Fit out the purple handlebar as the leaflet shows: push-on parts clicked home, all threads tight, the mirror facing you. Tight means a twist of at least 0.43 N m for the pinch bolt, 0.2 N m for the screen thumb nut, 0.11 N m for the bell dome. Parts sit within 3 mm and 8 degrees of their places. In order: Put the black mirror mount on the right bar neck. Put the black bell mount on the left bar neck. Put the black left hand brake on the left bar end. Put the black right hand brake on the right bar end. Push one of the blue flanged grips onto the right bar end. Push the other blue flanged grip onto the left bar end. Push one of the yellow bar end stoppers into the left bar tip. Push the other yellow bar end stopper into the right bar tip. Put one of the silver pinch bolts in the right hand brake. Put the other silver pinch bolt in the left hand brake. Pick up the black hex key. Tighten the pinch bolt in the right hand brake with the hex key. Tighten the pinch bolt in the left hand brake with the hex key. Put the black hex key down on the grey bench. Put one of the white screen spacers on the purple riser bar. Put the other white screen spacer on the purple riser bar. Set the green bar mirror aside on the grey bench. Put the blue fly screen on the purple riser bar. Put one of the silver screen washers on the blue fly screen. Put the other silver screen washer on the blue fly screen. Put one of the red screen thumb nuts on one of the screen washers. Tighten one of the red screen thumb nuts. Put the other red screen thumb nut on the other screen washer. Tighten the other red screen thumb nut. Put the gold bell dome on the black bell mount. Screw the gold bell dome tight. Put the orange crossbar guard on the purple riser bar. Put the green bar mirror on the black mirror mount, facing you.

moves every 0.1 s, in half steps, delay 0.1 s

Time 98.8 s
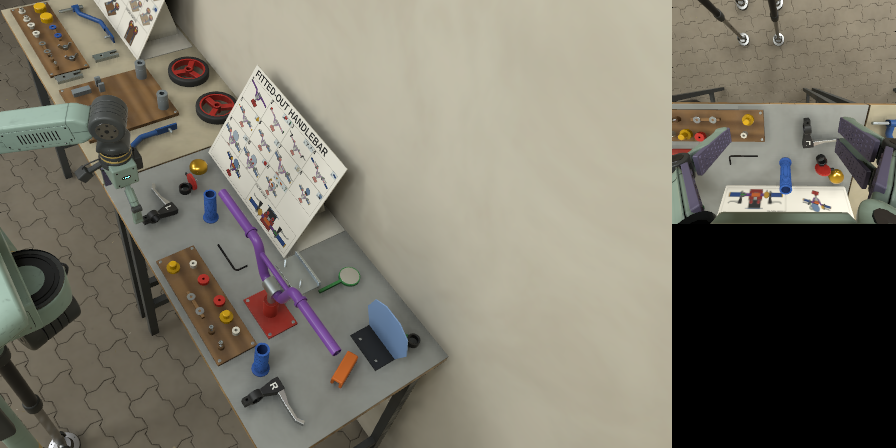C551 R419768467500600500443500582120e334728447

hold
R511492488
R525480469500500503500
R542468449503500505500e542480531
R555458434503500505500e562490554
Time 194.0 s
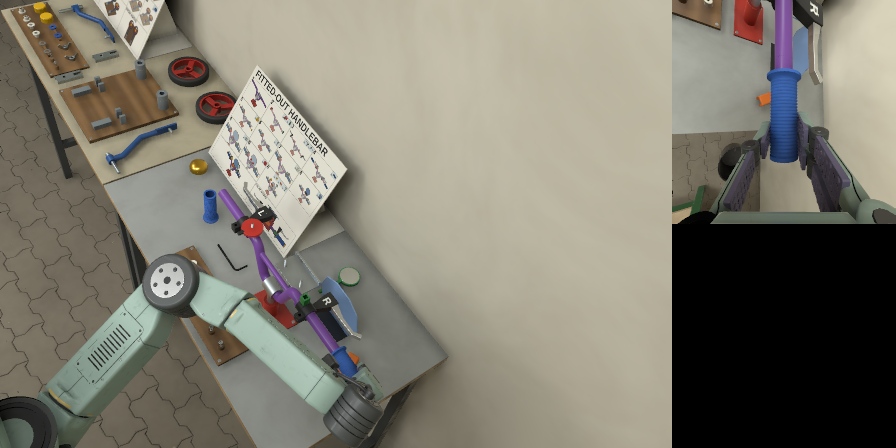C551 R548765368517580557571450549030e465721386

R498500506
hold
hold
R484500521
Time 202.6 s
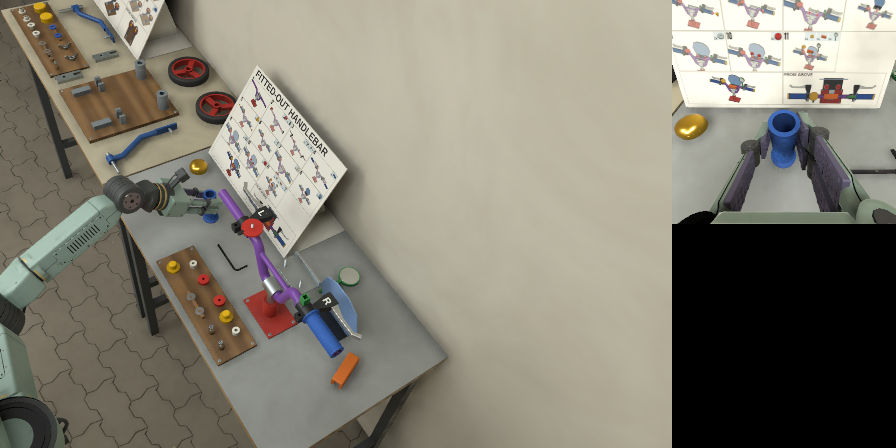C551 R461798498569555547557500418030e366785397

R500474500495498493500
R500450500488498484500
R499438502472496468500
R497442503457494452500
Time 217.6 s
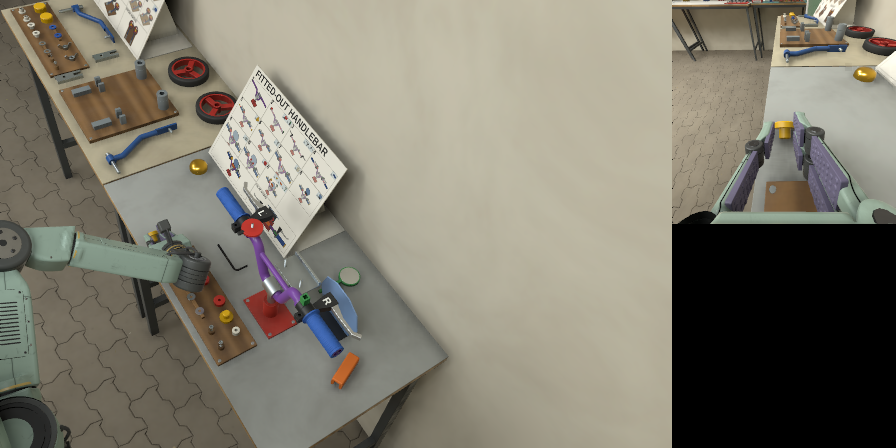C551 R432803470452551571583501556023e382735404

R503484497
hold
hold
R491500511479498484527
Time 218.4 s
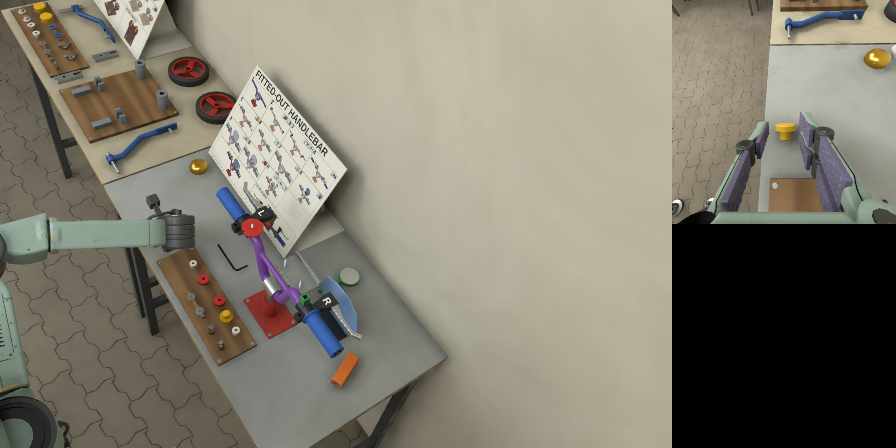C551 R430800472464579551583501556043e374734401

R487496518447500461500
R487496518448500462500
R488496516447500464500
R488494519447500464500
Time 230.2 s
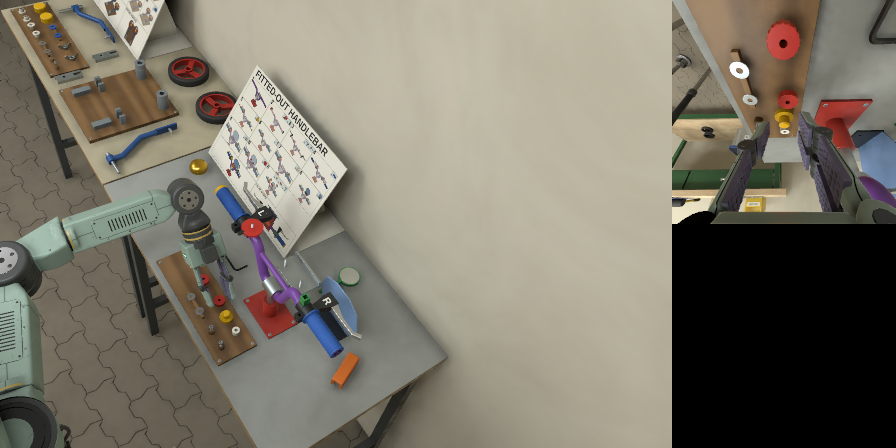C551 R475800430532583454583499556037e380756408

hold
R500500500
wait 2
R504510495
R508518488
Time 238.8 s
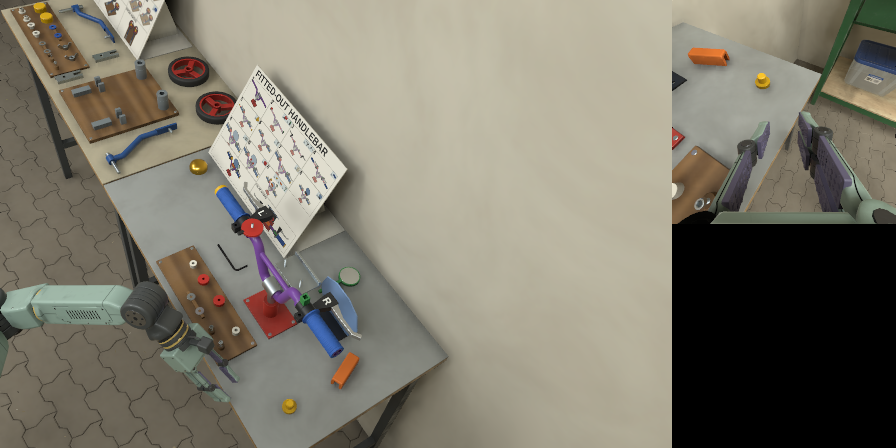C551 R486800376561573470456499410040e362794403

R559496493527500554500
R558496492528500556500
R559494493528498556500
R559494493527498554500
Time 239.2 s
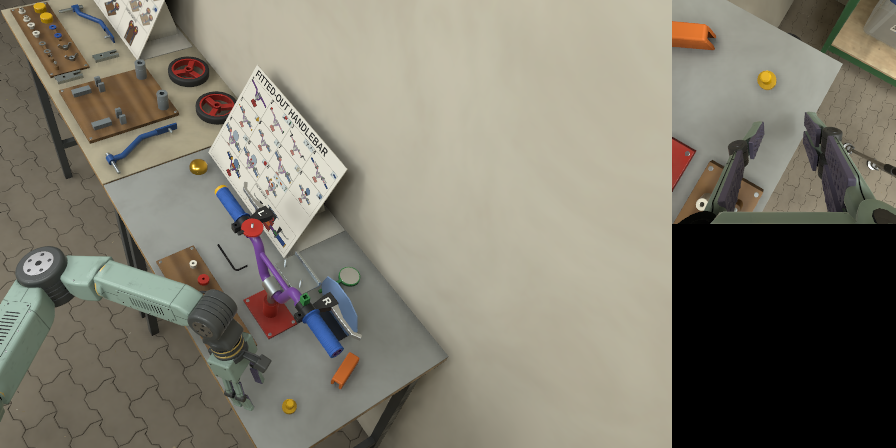C551 R499799375526596486456499410050e395764412

R559494493527500554500
R562496493527500554500e660434412
R562498493527500551500e648434393
R546504496521500537500e606448407
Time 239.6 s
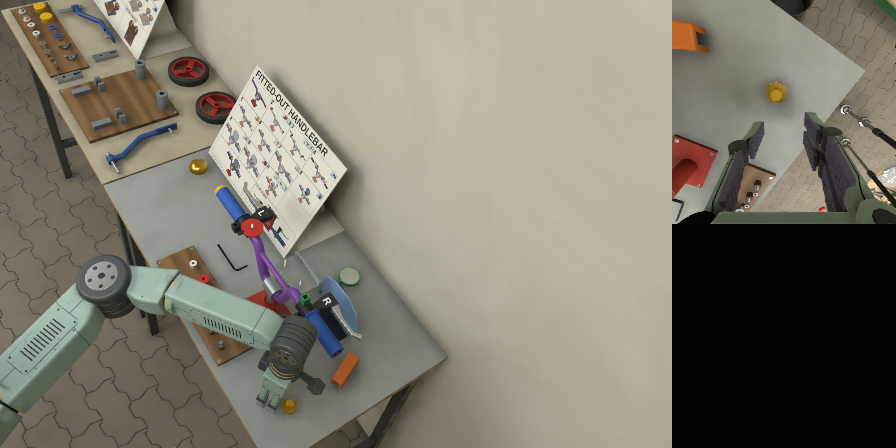C551 R512798374486599505457499410050e430747398

R524514500513500522500e563474438
R510518504508500512500e532486464
R506512502503502505500e513490482
Re507492492
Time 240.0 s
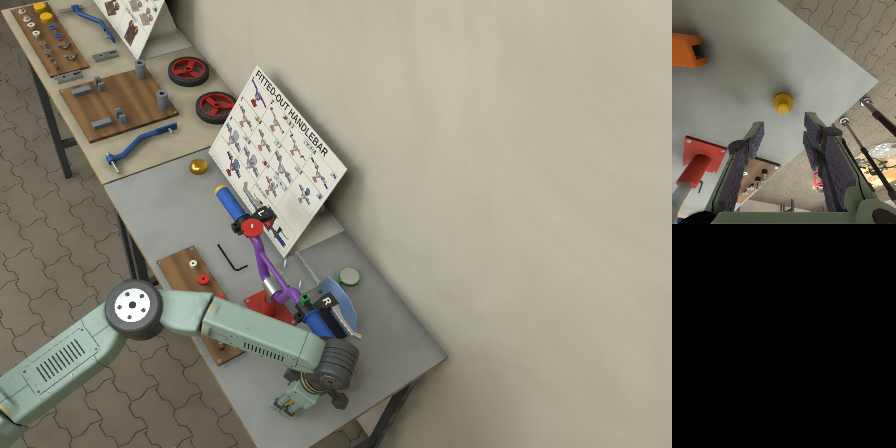C551 R517800373471595514457500410050e446739383

R502502501500500500500
hold
hold
hold
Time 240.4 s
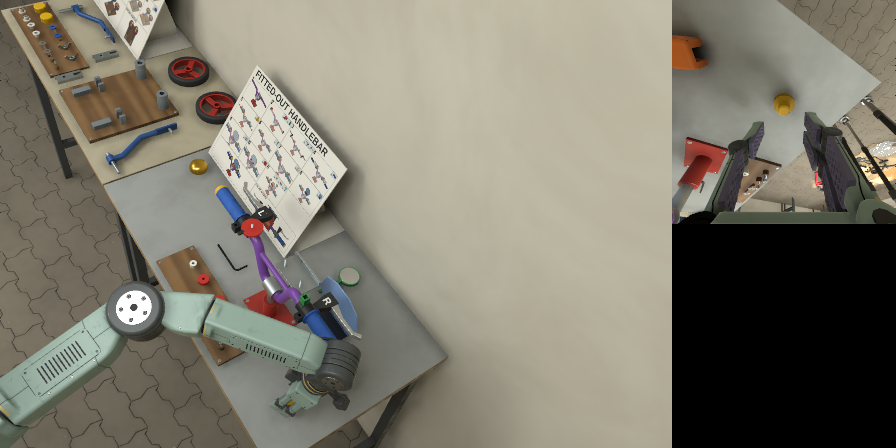C551 R518801373470594514457500410050e447738382

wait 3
R513498488506512508486
R527496476512526516500
R536494465517536523500
R534496471519538524500e562500408
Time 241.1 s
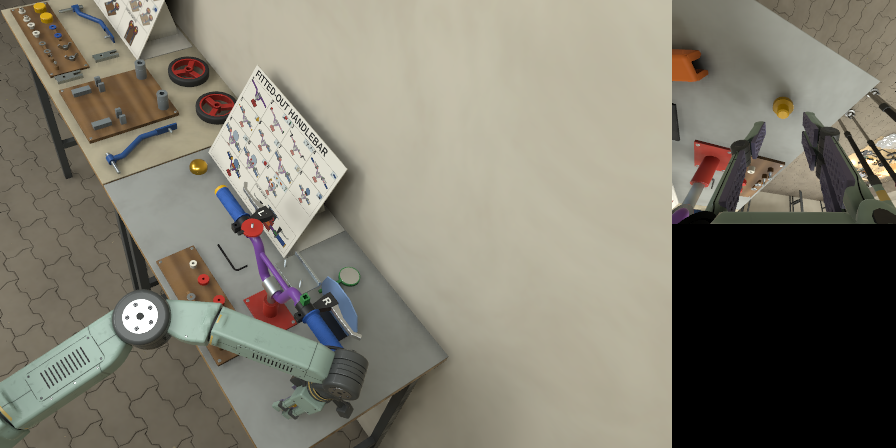C551 R520800371467592521449501414043e452739376

R520504483514528520500e544500429
R508510494509518514500
R502514501505510507500
R500510500
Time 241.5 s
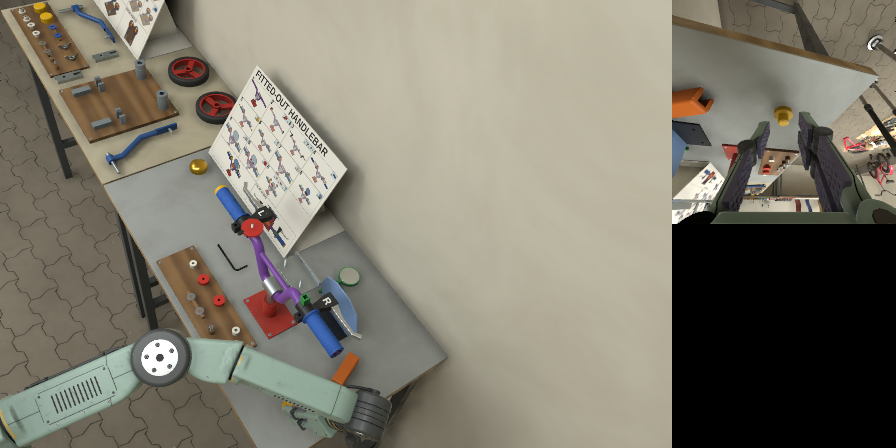C551 R525800367460584536433500425036e462740362

hold
hold
hold
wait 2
R495508506
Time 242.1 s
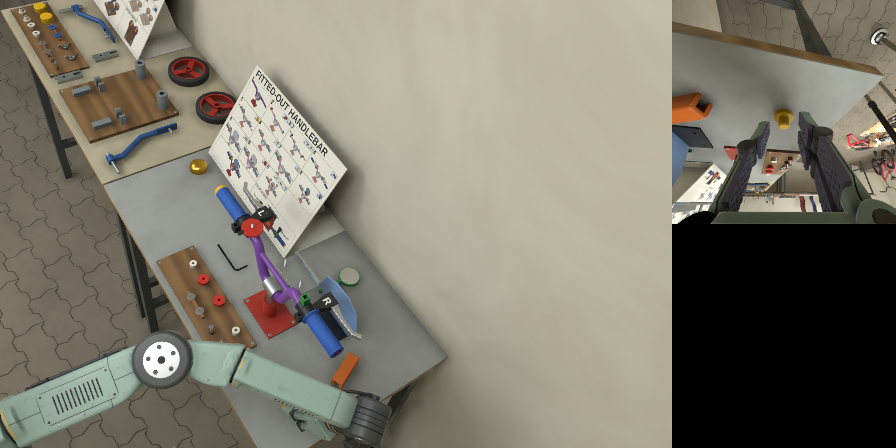C551 R525802367459583538431500428036e462741362

R489518509
R488524514
R491524511
R492518509
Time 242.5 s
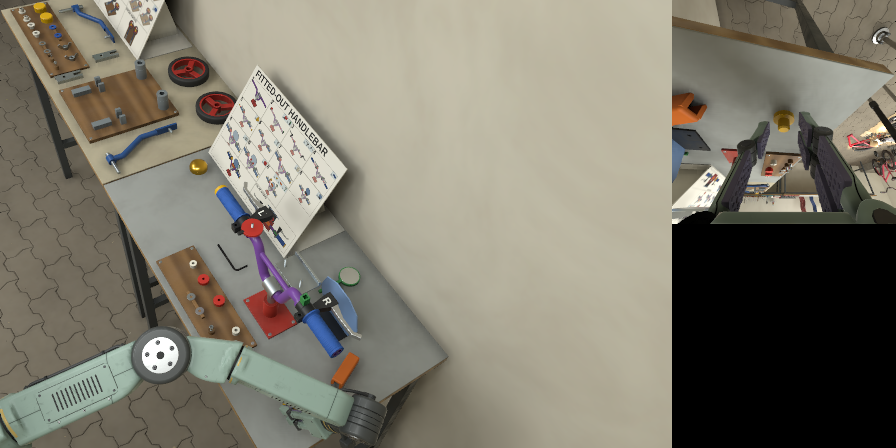C551 R523805369459583538431500428036e461741364

R492512506
R496508505
hold
hold
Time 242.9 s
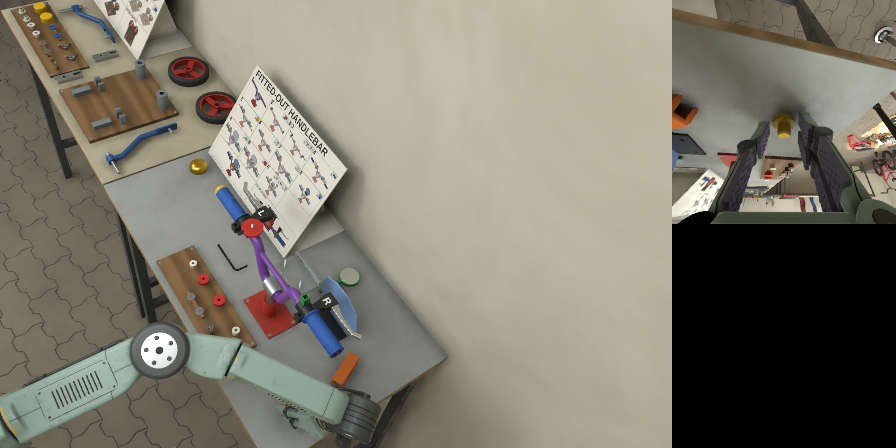C551 R522808370459583538431500428036e460742366

hold
R500500500499502502464
hold
R500500500502500501500
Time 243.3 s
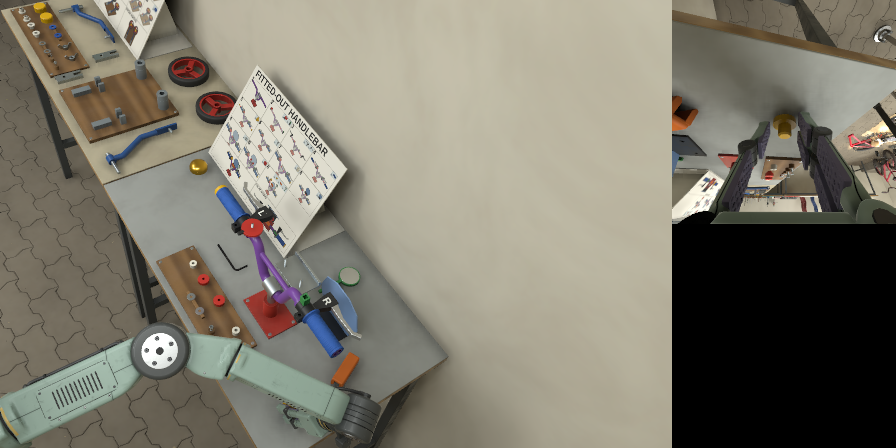C551 R522808370459583538430499428033e460742366

hold
hold
hold
hold
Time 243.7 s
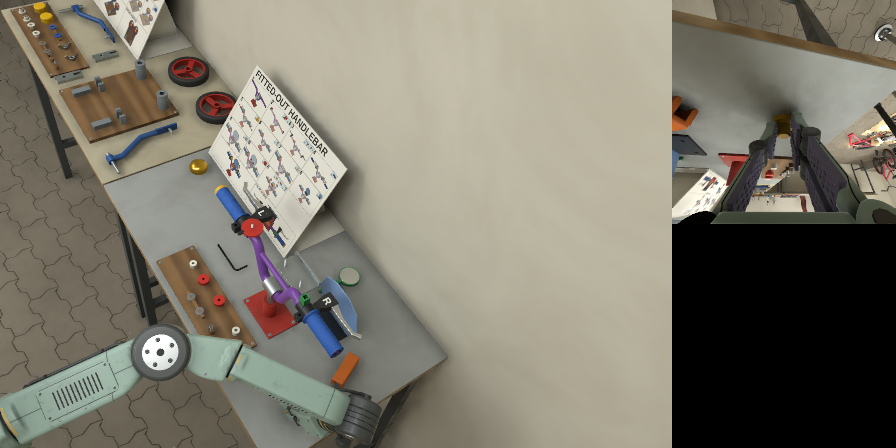C551 R522808370459582539431499428017e460742366

hold
hold
hold
R500484497488500492500
R500472497475502483500
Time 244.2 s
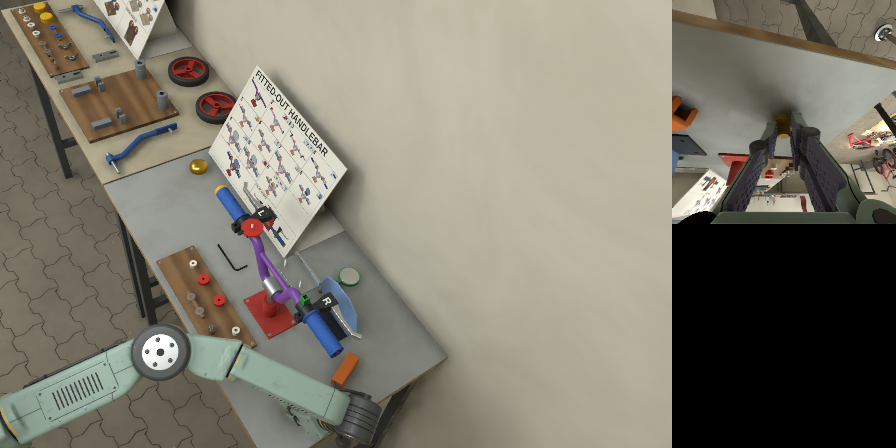C551 R522808370459582539431499428016e460742366

R497470497463502475500
R494480495453502469500
R492486491447504467500
R492488491448504465500
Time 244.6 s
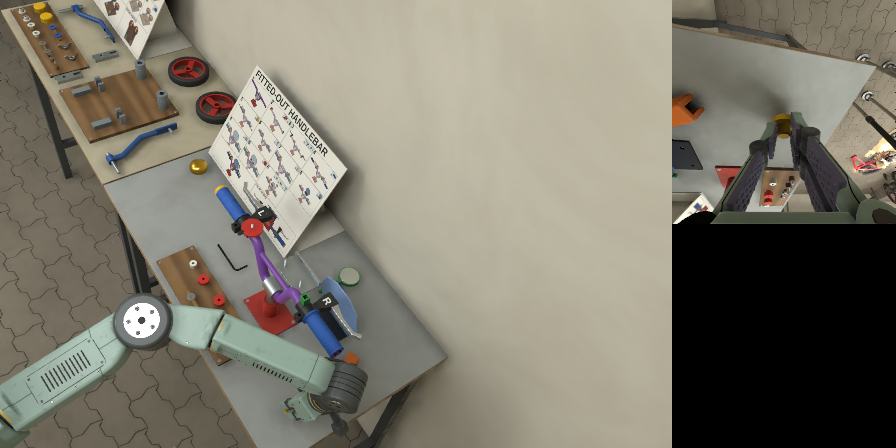C551 R521803369474595518429494430016e449737379

R494490489450504464500
R494492489451504462500
R495494488452504461500
R498500487451504459500
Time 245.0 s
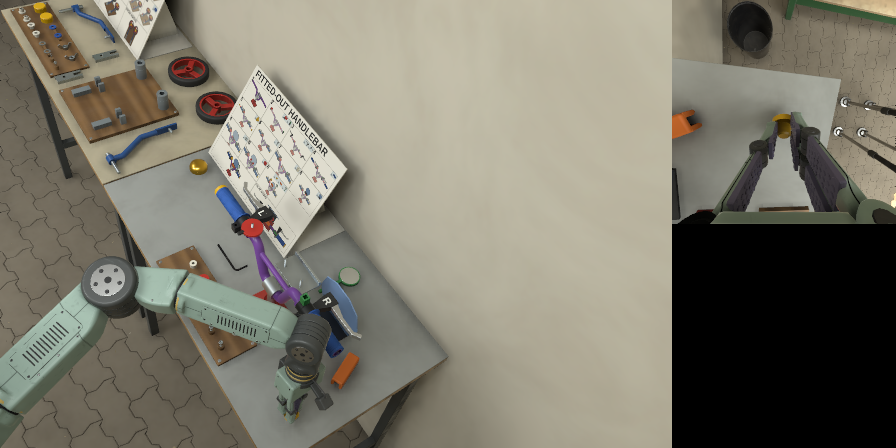C551 R520801367500599483424489436016e431741396

R504506490453504459500
R505508494455504458500
R508508499456502456500
R509508505456502456500
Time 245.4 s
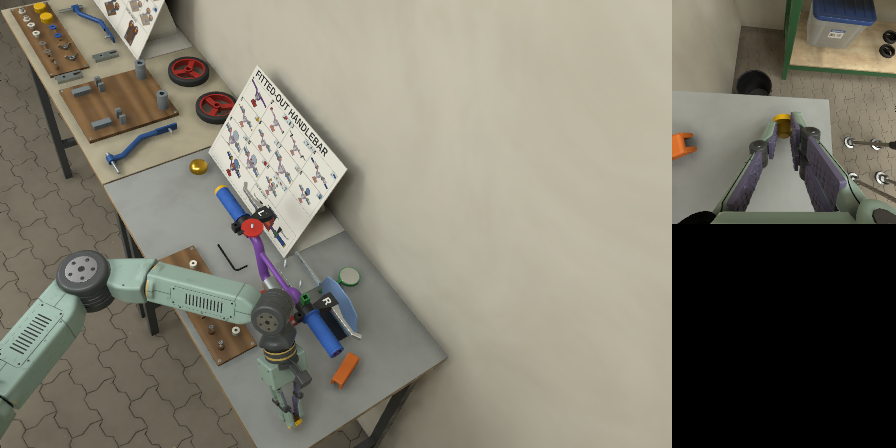C551 R520802365527583451419492442016e414759407

R509514508461500460500
R508520507467500465500
R505522504480500480500
R502522501
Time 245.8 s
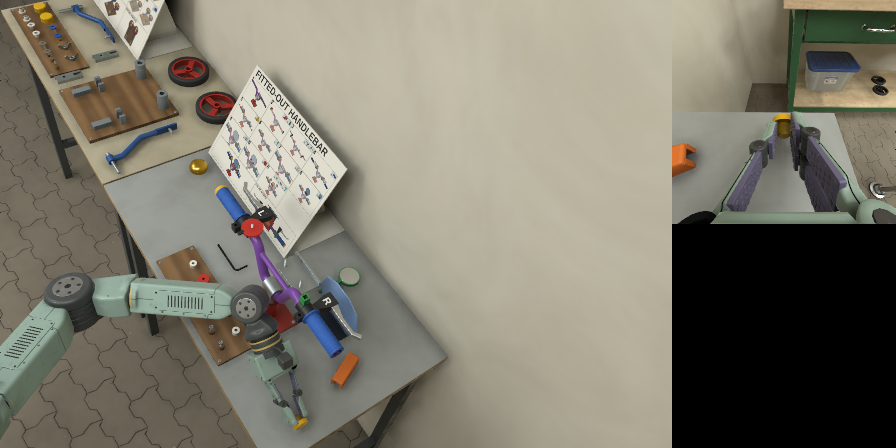C551 R522804366547555431418500443016e404783407

R500516500
R500510500
R500506500
hold
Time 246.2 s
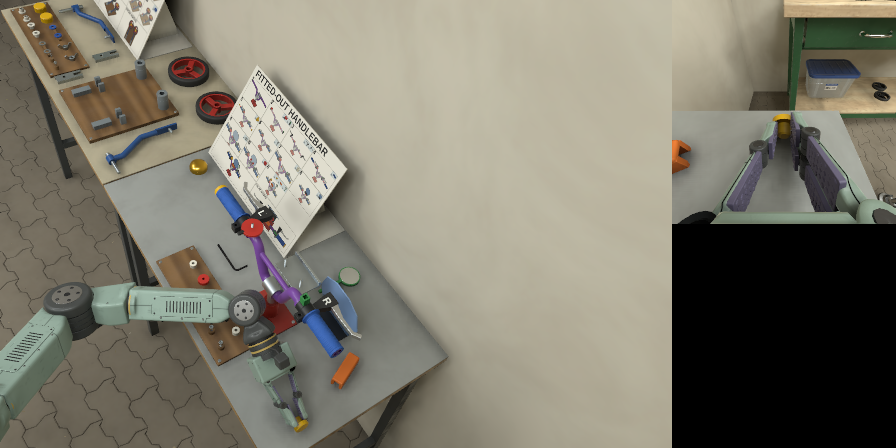C551 R522808366549552430418500443016e403787406

hold
hold
R500498500500500500510
R500498500500500500507
hold
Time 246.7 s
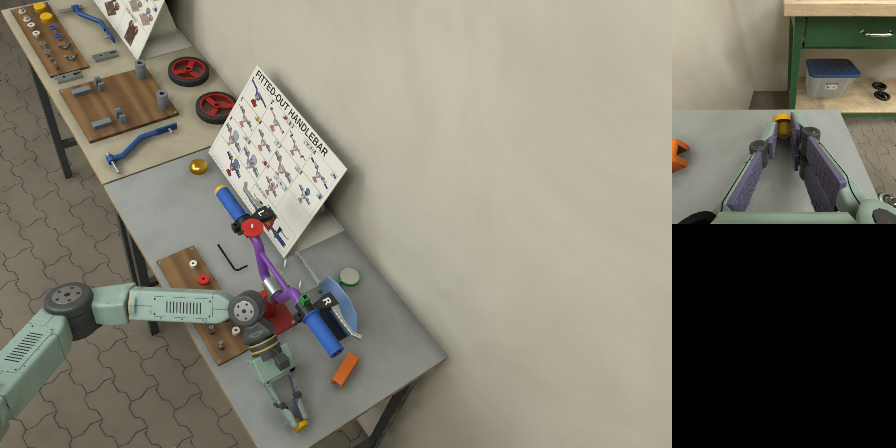C551 R522808366548552430418500443016e403787406

hold
R499500502
R496500505
R494496510
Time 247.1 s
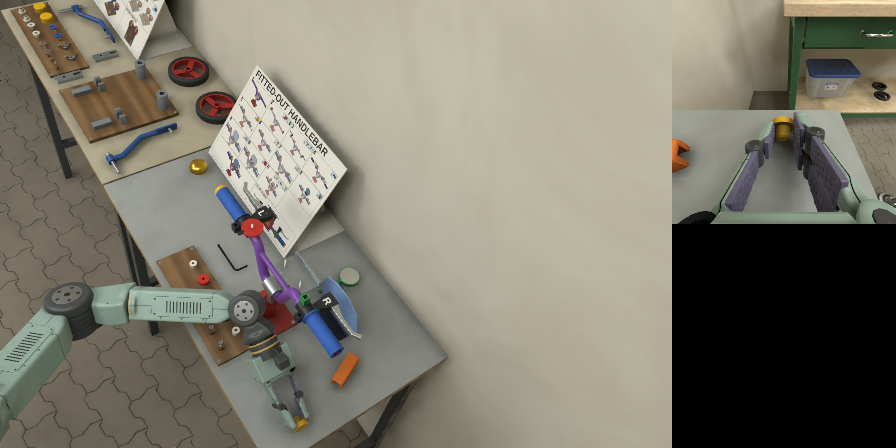C551 R522808366548552430418500443023e403787406

R491492513
R490484515
R490476515
R491470513
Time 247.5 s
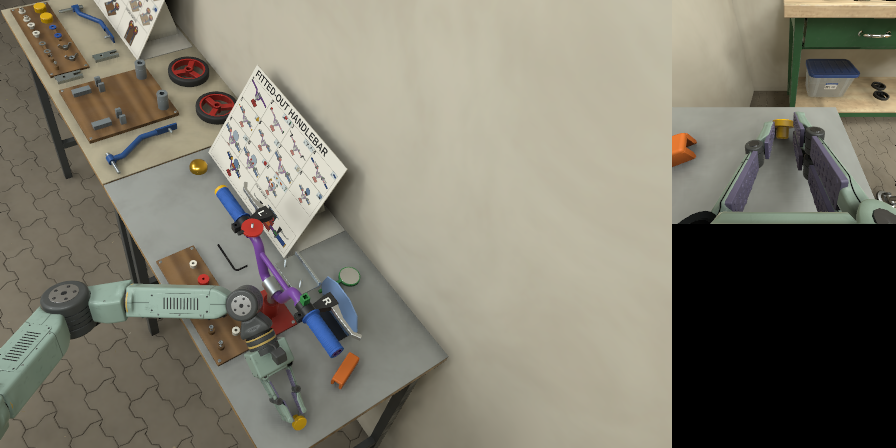C551 R521807368549552430418500443023e401787407

R494470510
R495478506
R497490503
hold
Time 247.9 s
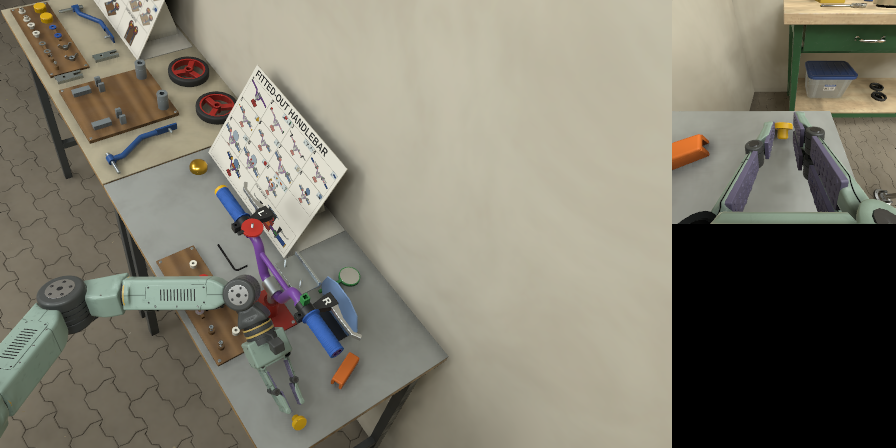C551 R519800371549552430418500443023e400784408

hold
hold
hold
R509498489522500514527
R516496479543500530500
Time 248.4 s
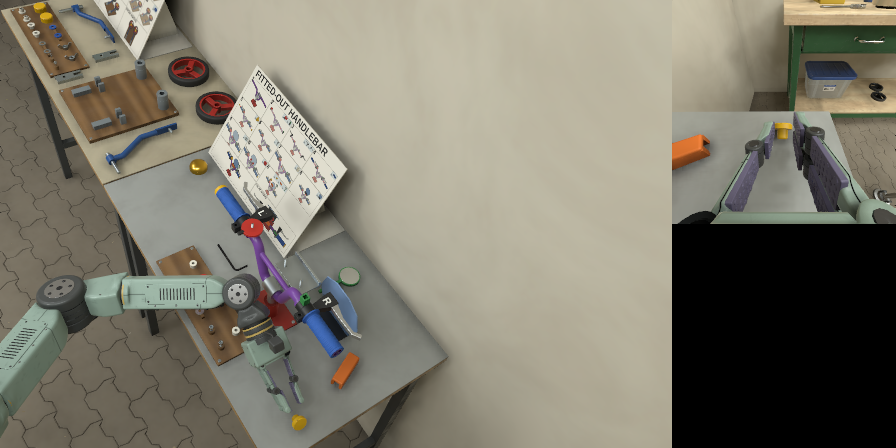C551 R519800371548554431418500443023e400784408

R515494474553500536500
R513498479555500538500
R513496482555500538500
R513494482555500538500
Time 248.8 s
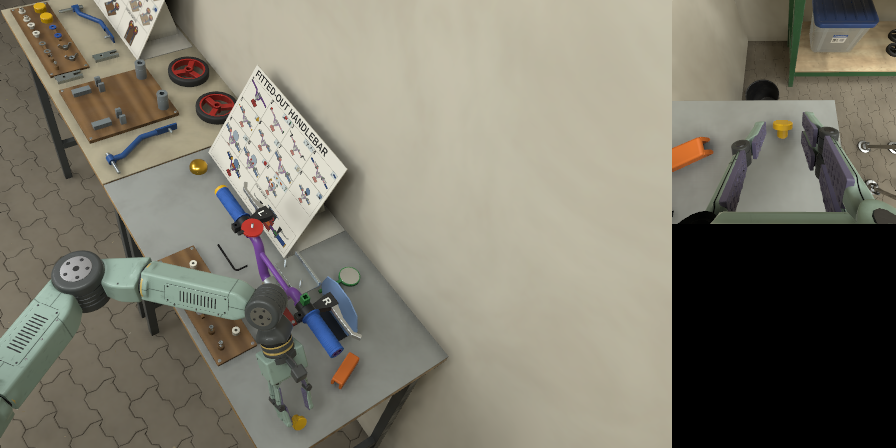C551 R522800366529586458417500444050e413759407

R512494481555500538500
R513494482556500539500
R513494482556500539500
R512494481553500536500
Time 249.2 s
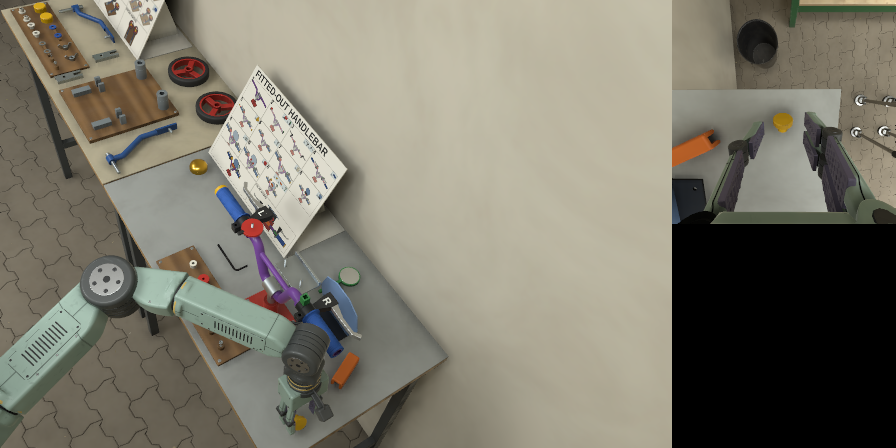C551 R525798363502600496418499443050e434739393

R509504487544500528500
R504516493532500521500
R500516500519500514500
R500510500510500506500
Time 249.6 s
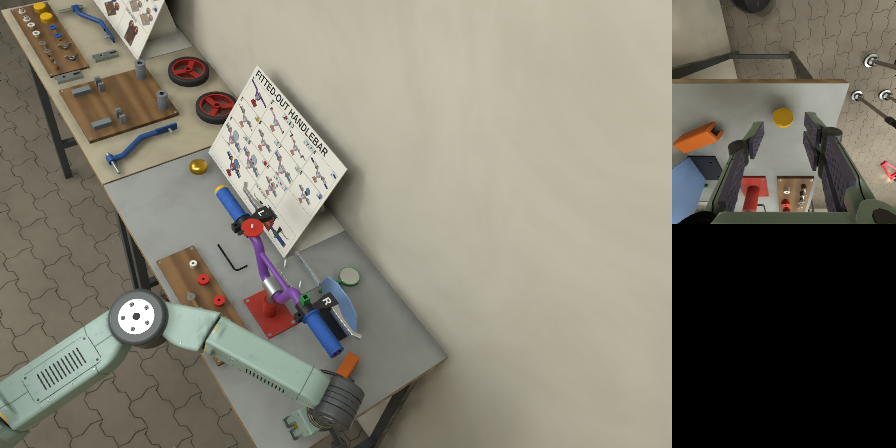C551 R526800360483596524418500443050e451734376

hold
R498502499502502501500
hold
R500500500500500500500
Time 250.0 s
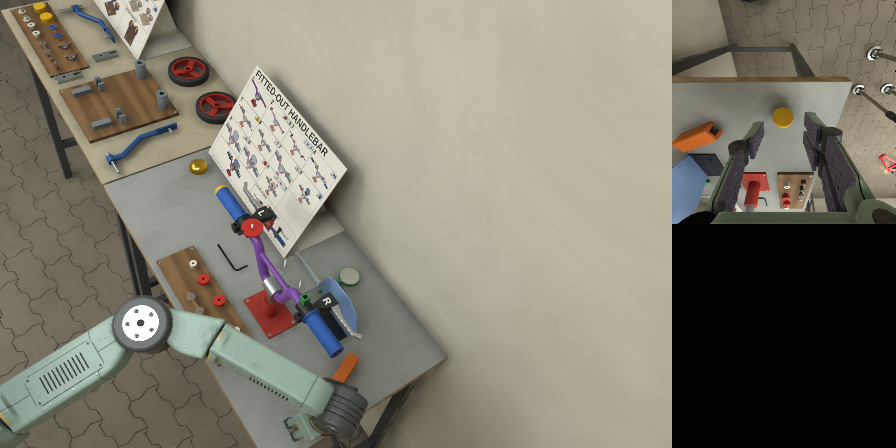C551 R526800360481594527417500444050e453734373

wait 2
R499508504498500499500
R498518509497498497500
R495528512
R495532512
